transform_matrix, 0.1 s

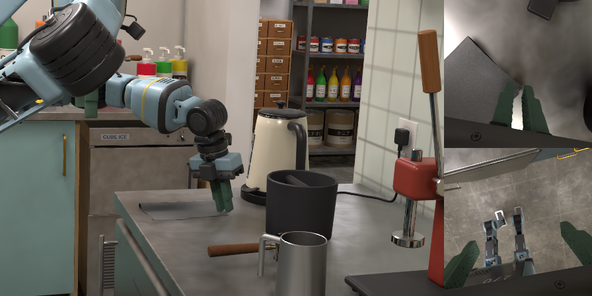R 325 -170 288, 0 0 -100, 0 -100 0, 110. L 673 70 22, 25 0 -97, 60 -79 15, 13. Camera 143 -1452 486, 31 93 -20, 95 -31 5
right matrix: 1.000 0.000 0.000 0.325 0.000 -1.000 0.001 -0.170 0.000 -0.001 -1.000 0.288; gripper: 0.110
left matrix: 0.763 0.598 0.247 0.673 0.617 -0.787 -0.002 0.070 0.193 0.154 -0.969 0.022; gripper: 0.013

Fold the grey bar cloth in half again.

right matrix: 1.000 0.000 0.000 0.324 0.000 -1.000 0.002 -0.170 0.000 -0.002 -1.000 0.288
left matrix: 0.762 0.597 0.252 0.673 0.617 -0.787 -0.002 0.070 0.197 0.157 -0.968 0.023
